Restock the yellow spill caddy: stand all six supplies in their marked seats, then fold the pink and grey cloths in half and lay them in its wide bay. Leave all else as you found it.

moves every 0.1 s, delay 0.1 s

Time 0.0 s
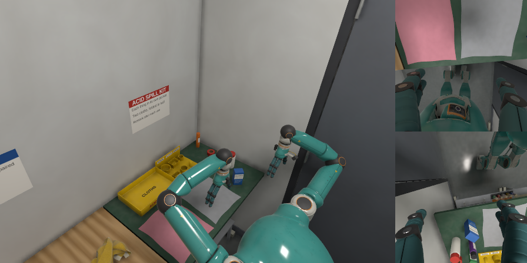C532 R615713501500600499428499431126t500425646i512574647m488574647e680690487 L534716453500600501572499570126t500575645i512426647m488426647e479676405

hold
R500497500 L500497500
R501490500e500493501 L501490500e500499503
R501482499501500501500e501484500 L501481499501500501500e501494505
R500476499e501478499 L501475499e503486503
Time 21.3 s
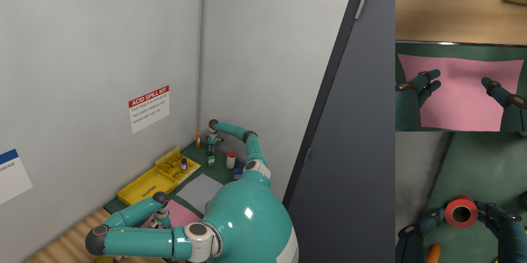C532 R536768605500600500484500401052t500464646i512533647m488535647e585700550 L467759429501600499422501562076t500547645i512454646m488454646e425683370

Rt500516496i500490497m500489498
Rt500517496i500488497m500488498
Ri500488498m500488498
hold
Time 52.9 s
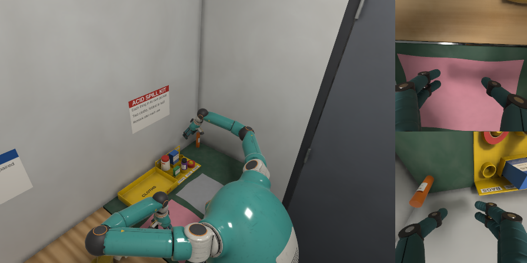C532 R497732607467588534426499433050t500466646i512533647m488533647e580693550 L467759429501600499422501562076t500547645i512454646m488454646e425684369

R528500539505521502500
R521502530504516502500
R513507518503510501500
R506510508502505500500
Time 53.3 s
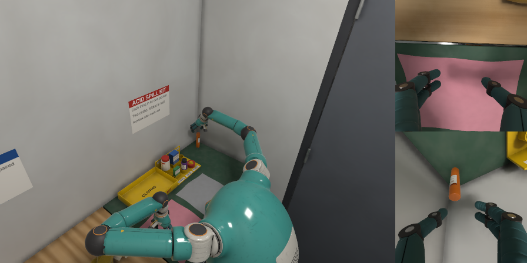C532 R510732624477584549409499459050t500466646i512533647m488533647e581692550 L467759429501600499422501562076t500547645i512454646m488454646e425684370

R502507503
hold
R500500500500500500500
hold
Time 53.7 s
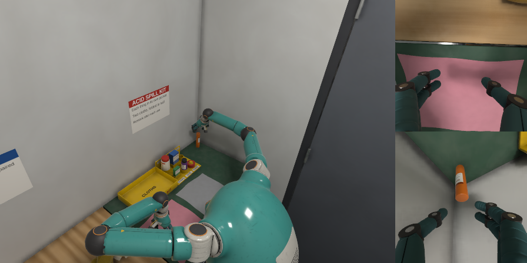C532 R512734627480583552407500463050t500466646i512533647m488533647e582693550 L467759429501600499422501562076t500547645i512454646m488454646e425684370

R500501499
R500505497
R500511496t500504500i500496500m500495500
R500518497t500505500i500495500
R500522498t500505500i500495500m500494500
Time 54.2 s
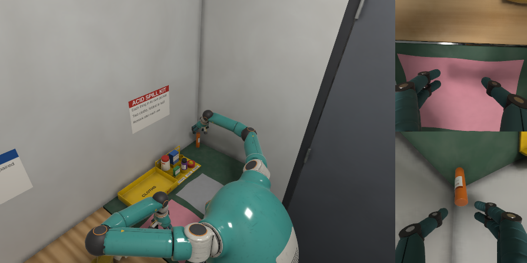C532 R512737626480583552407500463046t500468646i512532647m488531647e582694550 L467759429501600499422501562076t500547645i512454646m488454646e425684370

R500520499t500505500i500495500m500494500
R500515499t500505500i500495500m500494500
R500507500t500505500i500495500m500494500
R500503500t500505500i500495500m500494500
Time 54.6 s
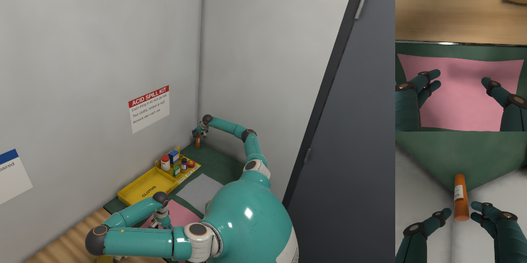C532 R512745625480583552407500463034t500474646i512526647m488524647e583697550 L467759430501600499422501562076t500547645i512454646m488454646e425684370

Rt500505500i500495500m500494500
Rt500505500i500495500m500494500
Rt500505500i500495500m500494500
Rt500500499i500495500m500499500
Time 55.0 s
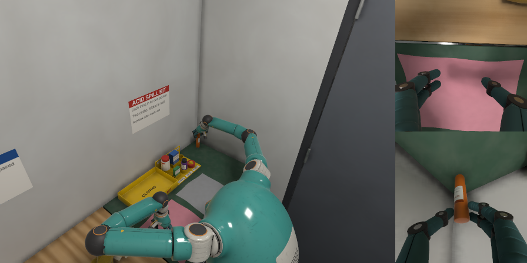C532 R512745625480583552407500463023t500479646i512520647m488519647e583698550 L467759429501600499422501562076t500547645i512454646m488454646e425684370

Ri500495500
Rt500505498i500498499m500495498
R500499500t500511497i500497498m500492497
R500493500i500496498
R500485500i500495498
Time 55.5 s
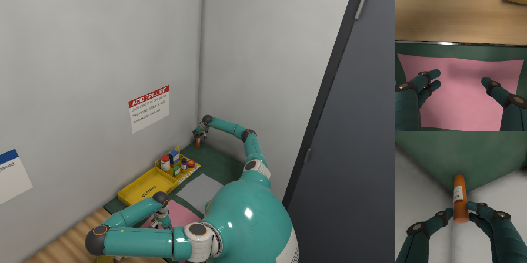C532 R512745625480583552407500463021t500479645i512518647m488518647e583698550 L467759430501600499422501562076t500547645i512454646m488454646e425684370

R498477497500498500500i500494498m500492497
R496474493500495500500m500491497
R491480485500489500500t500509497
R484490477500483500500t500510497i500494498
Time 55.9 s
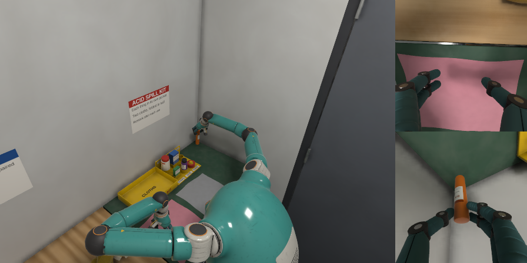C532 R511737624478583551408500460021t500480645i512518646m488518647e584694550 L467759430501600499422501562076t500547645i512454646m488454646e425684370

R478494468501476500500
R474494462501471500500
R471493458500469501500t500511497i500493498m500490497e503496500
R470494458500468500500t500511496
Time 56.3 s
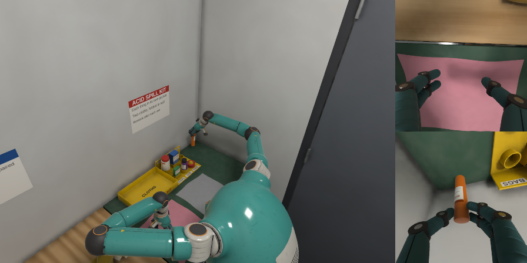C532 R501733611462583541427501432021t500480645i512518646m488518647e587693550 L467759430501600499422501562076t500547645i512454646m488454646e425684370

R471494459500468500500t500512496i500492497
R472494462500470500500m500489497
R476496468500475501500
R482500475500481501500
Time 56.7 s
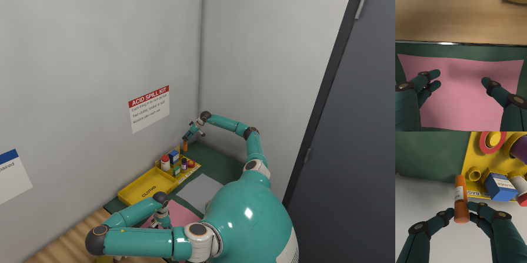C532 R488731593448583520465500406020t500480646i512518646m488518647e585693550 L467759430501600499422501562076t500547645i512454646m488454646e425683370

R489506485500488500500
R495509493500494500500
R498508497
hold
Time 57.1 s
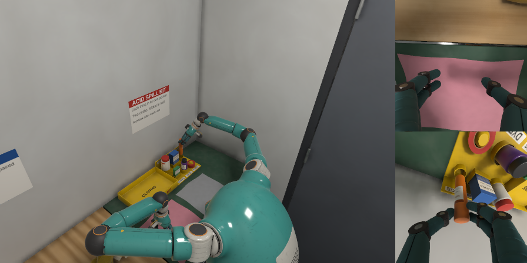C532 R482733585445583509484501401020t500480646i512518646m488518647e582696550 L467759429501600499422501562076t500547645i512454646m488454646e425683370

hold
hold
R503502501
R504504501499500501500
R503508501
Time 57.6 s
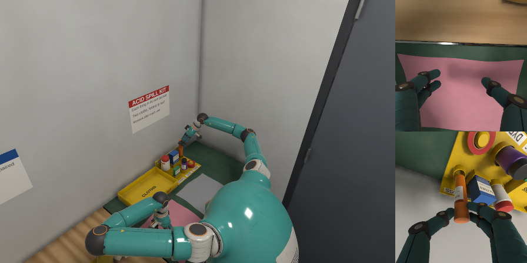C532 R482734585445583509484500401020t500480646i512518646m488518647e582696550 L467759429501600499422501562076t500547645i512454646m488454646e425683370

R502512501500500501500
R501514500
R500513500
R500513500
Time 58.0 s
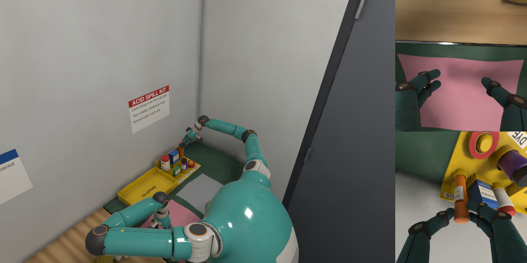C532 R483738585443582509484500401020t500480646i512518646m488518647e584698550 L467759430501600499422501562076t500547645i512454646m488454646e425683370

R500511500
R500508500
R500506500
R500503500
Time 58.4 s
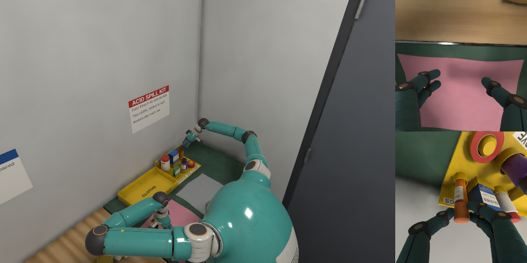C532 R483743585443582509485500401020t500480646i512518646m488518647e584700550 L467759430501600499422501562076t500547645i512454646m488454646e425683370

hold
hold
Rt500506498i500496499m500494498
R500499500t500501500i500499500m500499500
Rt500499500i500502500m500502500
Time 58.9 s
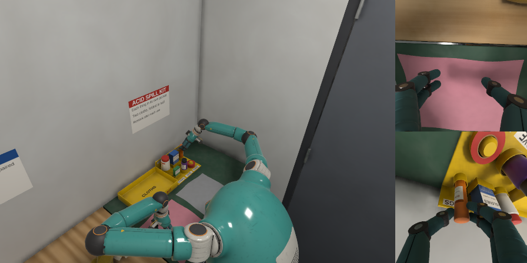C532 R483744585444582509485500401021t500480646i512518646m488518647e584700550 L467759429501600499422501562076t500547645i512454646m488454646e425683370

R500498500t500498500i500503500m500503500
R500492500t500496500i500504500m500504500
R500483500t500495500i500505500m500506500
R501470500m500504499
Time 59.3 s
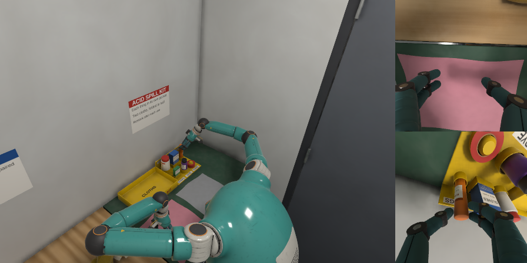C532 R483741585443582509485500401028t500476646i512521647m488522648e584700550 L467759430501600499422501562076t500547645i512454646m488454646e425683370

R501461500t500499499
R500467500
R500478500
R500490500
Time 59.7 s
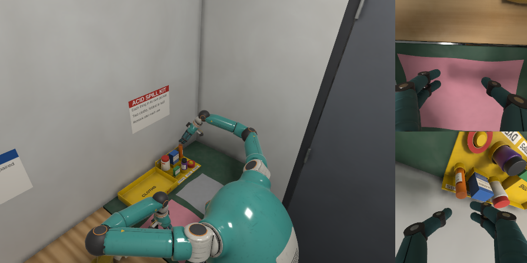C532 R483727585443582509484500401033t500474645i512524647m488525647e583695550 L467759429501600499422501562076t500547645i512454646m488454646e425683370

hold
R500500500
hold
B499500500
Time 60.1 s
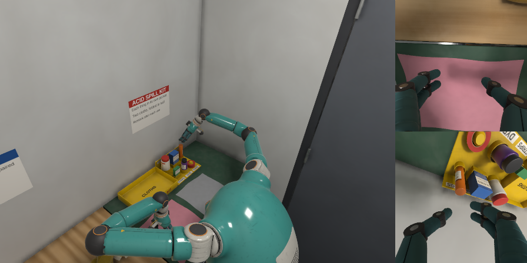C532 R484726585443582508484499401033t500474645i512524647m488525647e583694550 L467759430501600499422501562076t500547645i512454646m488454646e425684370

B493500500
B484500500
B481500500
B488500500
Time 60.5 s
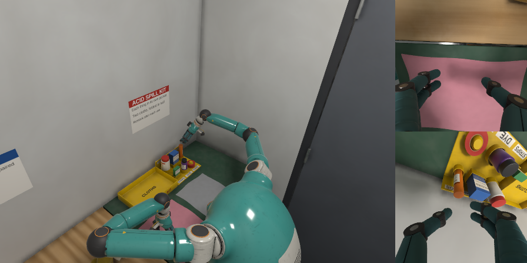C532 R487726583444582508484499401033t500474645i512524647m488525647e585694548 L470759427501600499422501562076t500547645i512454646m488454646e427684368

hold
hold
hold
hold
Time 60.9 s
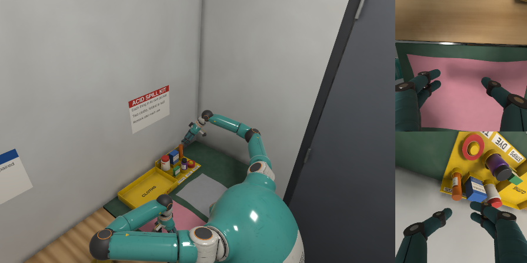C532 R488726582444582508484499401033t500474645i512524647m488525647e588694546 L471759426501600499422501562076t500547645i512454646m488454646e430683366

hold
hold
hold
hold
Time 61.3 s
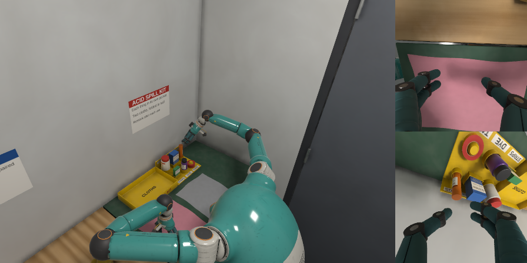C532 R488726582443582508484499401033t500475645i512524647m488525647e587694547 L472759426501600499422501562076t500547645i512454646m488454646e430683366

hold
R501501494500499499500t500496500i500504500m500503500 L497497504
R501503487500497498500t500488500i500512500m500512500 L494494508
R502507476500493496500t500480500i500520500m500520500 L490494513500501500500
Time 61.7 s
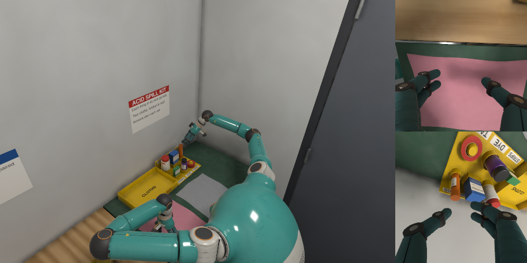C532 R489726580444583508486500401037t500472645i512526647m488527647e588694547 L471758427501600499422501562076t500547645i512454646m488454646e430683366

R502509464499490494500t500483500i500517500 L489497515
R503511452500487493500i500511500m500511500 L492503511
R504513443500485491500 L496507505
R505515439501484490500 L499506501
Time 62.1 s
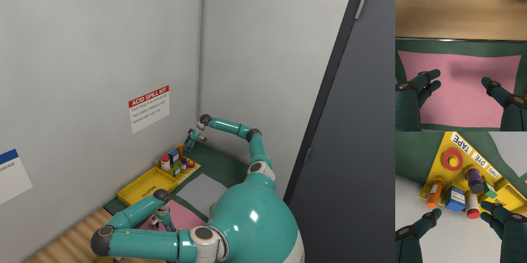C532 R489730562451587499502500400074t500454645i512545647m488545647e589693546 L467758432501600499422501563076t500547645i512454646m488454646e430683369

R504515438501483491500
R504515438501483491500
R504514438502483490500
R503515439503484490500
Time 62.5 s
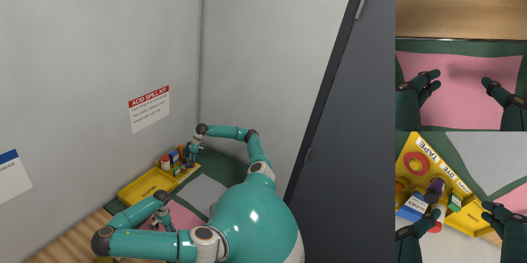C532 R491737535465593490526500403075t500453645i512545647m488546647e585695547 L467759432501600499422501563076t500547645i512454646m488454646e430684369

R503515438503484491500
R504515438504484491500
R504515439504483492500
R503515438505483492500
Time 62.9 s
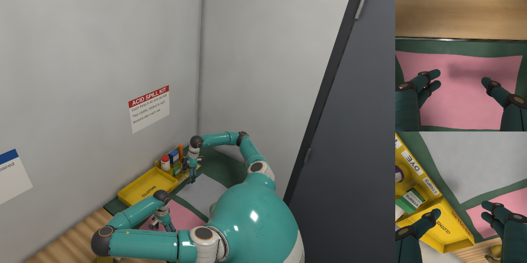C532 R493744508481598489549500413075t500453645i512545647m488546647e572699546 L467759432501600499422501563076t500547645i512454646m488454646e430684369

R503514439505484492500
R504514439506484493500
R504515440506485493500
R503516449505487494500
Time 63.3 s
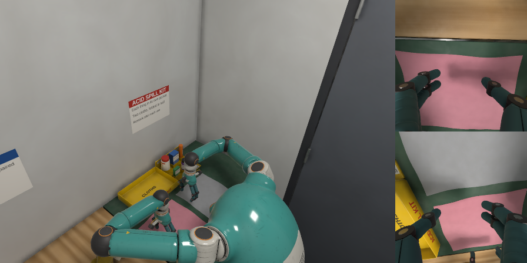C532 R494750481495600495568500427075t500453645i512545647m488546647e549704539 L467759432501600499422501563076t500547645i512454646m488454646e430684369

R502517460504489496500
R501517476502494498500
R501514491501498499500
R501509498
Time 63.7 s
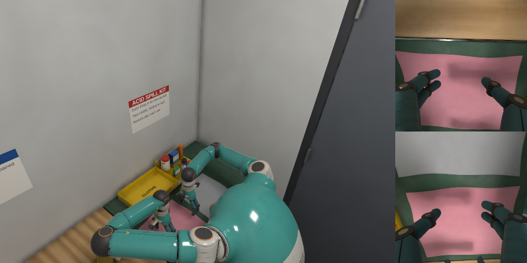C532 R495757466501600500577499437075t500453645i512545647m488546647e533708529 L467759432501600499422501563076t500547645i512454646m488454646e430684369

hold
hold
hold
R500502499 L501503498
R501507496 L503506496500501501500
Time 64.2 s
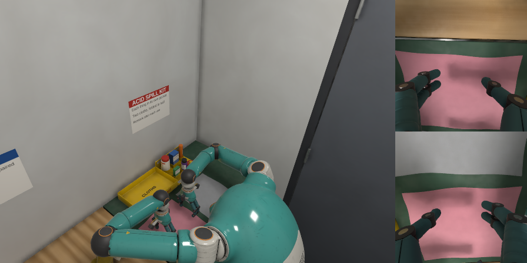C532 R495759466501600500577499437075t500453645i512545647m488546647e533709529 L467759432501600499422501563076t500547645i512454646m488454646e430684369

R502513495499501500500 L504510495
R503517495499502500500 L504514495
R502518496 L503515496
R501515497 L502512498500501500500
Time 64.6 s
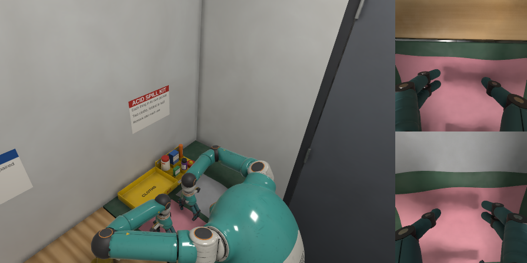C532 R496765464501600499576499435075t500453645i512545647m488546647e533713528 L469764430500600499423501563076t500547645i512454646m488454646e429687369

R500510499 L501508499
R500505500 L500504500
R500503500 L500503500
R500502500
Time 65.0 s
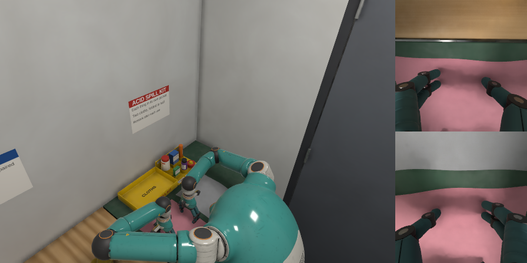C532 R496769463501600499576499435075t500453645i512545647m488546647e534716527 L469767430500600499423500564076t500547645i512454646m488454646e429689369

R500502500 L500502500
R500502500 L500502500
R500502500 L500502500
R500502500 L500502500
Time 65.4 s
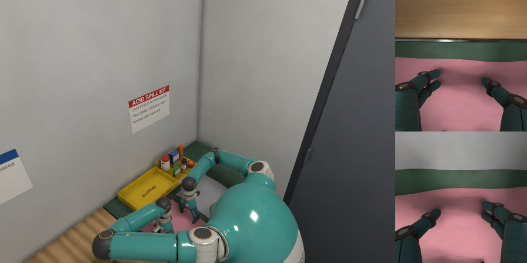C532 R496770464501600499576499435075t500453645i512545647m488546647e534716527 L469768430500600499423501564076t500547645i512454646m488454646e429690369

R500502500 L500502500
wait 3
R500501500 L500501500
R500502500i500501500 Lt500501501
L500502500
Ri500501500
